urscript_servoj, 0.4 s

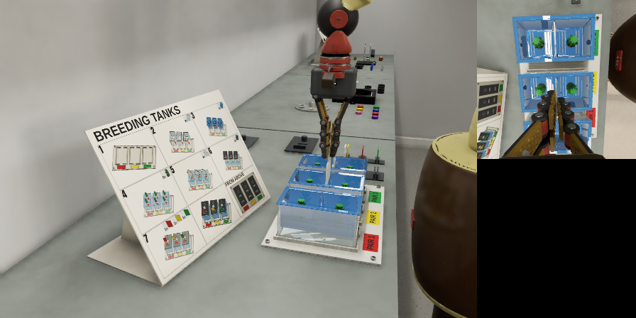R joints -9 -10 39 117 0 35 99, 399 61 161, -1 0 -100, -100 0 1, 2. Torso joints 277. Base. Camera 315 1013 479, 28 -90 -34, -95 -30 -1
servoj([-0.1589, -0.1828, 0.6768, 2.0385, 0.0054, 0.6122, 1.7294])
rq_move(252)
set_torso([0.277])
set_base([0.000, 0.000, 0.0000])

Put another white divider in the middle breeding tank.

servoj([-0.1672, -0.1666, 0.6917, 2.0343, -0.0110, 0.5853, 1.7516])
rq_move(255)
